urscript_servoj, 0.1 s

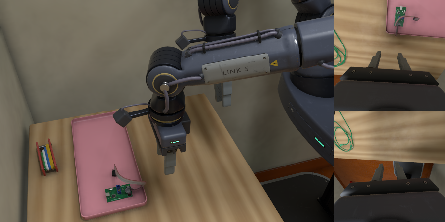R joints -6 31 23 97 -13 54 35, 447 -8 179, 0 36 -93, -2 -93 -36, 33. L joints -15 55 0 56 -20 74 21, 617 92 127, 2 0 -100, 0 -100 0, 48. Torso joints 478. Camera 748 563 675, -21 -73 -65, -96 28 0
servoj([-0.1008, 0.5383, 0.4039, 1.6955, -0.2340, 0.9447, 0.6068]) # right
rq_move(180) # right
servoj([-0.2570, 0.9663, -0.0010, 0.9794, -0.3548, 1.2830, 0.3647]) # left
rq_move(144) # left
set_torso([0.478])

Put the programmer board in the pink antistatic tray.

halt
